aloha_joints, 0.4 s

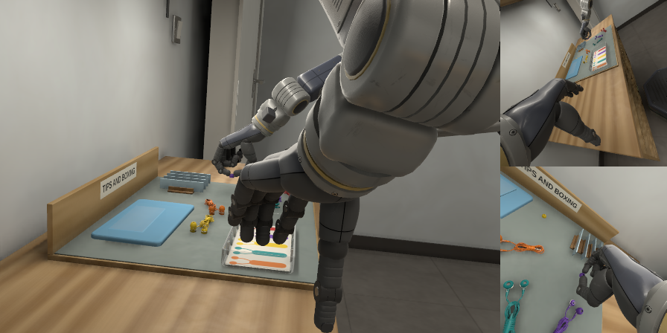R joints 67 96 -116 105 47 -40 70, 508 -314 51, 4 0 -100, 99 -12 4, 0, tips 17 35 106, 19 56 108, 6 44 70, -10 41 63, -21 39 57. L joints 16 107 113 90 -96 -115 -164, 349 392 146, 8 -18 -98, -40 89 -20, 96, tips 15 12 123, 21 -106 124, 4 -106 125, -13 -107 122, -28 -104 102. Torso joints 510. Base. Camera 358 780 313, 10 -97 -21, -99 -11 8
[0.273, 1.867, 1.974, 1.578, -1.668, -2.006, -2.871, 1.00, 0.015, 0.012, 0.123, 0.021, -0.106, 0.124, 0.004, -0.106, 0.125, -0.013, -0.107, 0.122, -0.028, -0.104, 0.102, 1.174, 1.672, -2.029, 1.828, 0.822, -0.696, 1.230, 0.00, 0.017, 0.035, 0.106, 0.019, 0.056, 0.108, 0.006, 0.044, 0.070, -0.010, 0.041, 0.063, -0.021, 0.039, 0.057, 0.510, 0.000, 0.000, 0.000]

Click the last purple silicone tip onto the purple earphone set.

[0.273, 1.865, 1.976, 1.576, -1.666, -2.004, -2.870, 1.00, 0.015, 0.012, 0.123, 0.021, -0.106, 0.124, 0.004, -0.106, 0.125, -0.013, -0.107, 0.122, -0.028, -0.104, 0.102, 1.310, 1.625, -2.058, 1.950, 0.681, -0.775, 1.348, 0.00, 0.017, 0.037, 0.105, 0.018, 0.055, 0.107, 0.006, 0.043, 0.071, -0.010, 0.041, 0.062, -0.021, 0.039, 0.058, 0.511, 0.000, 0.000, 0.000]
